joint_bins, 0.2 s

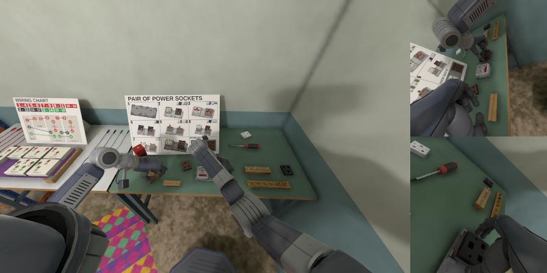R joints -34 50 -13 39 -22 -108 119, 517 -2 42, 0 -1 -100, 14 -99 1, 61, tips 15 8 125, 24 84 126, 6 84 125, -10 41 59, -21 39 54. L joints 95 56 -92 110 79 -70 -40, 385 281 132, 0 0 -100, -64 77 0, 4, tips 17 -33 107, 18 -61 108, 6 -43 74, -10 -40 66, -21 -39 60. Torso joints 629. Base. Camera 114 16 694, 70 12 -70, 17 -99 0

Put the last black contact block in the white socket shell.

128 128 128 128 128 127 128 160 128 129 128 128 128 128 128 128 128 128 128 130 128 128 129 128 128 128 128 128 128 128 11 128 128 128 128 128 128 128 128 128 128 128 128 128 128 128 128 128 128 128
